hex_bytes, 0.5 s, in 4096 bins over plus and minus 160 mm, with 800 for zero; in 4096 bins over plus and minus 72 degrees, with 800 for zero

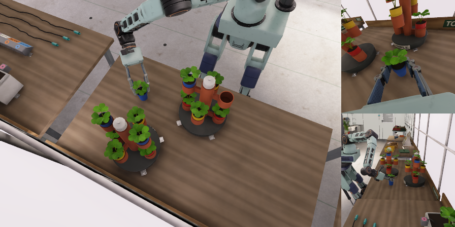R -176 869 516, 24 51 -83, -96 0 -28, 48. Base. Camera 949, -4 91 41, 100 5 0

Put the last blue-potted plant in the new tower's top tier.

D9573672267D7518FDAA8800800800
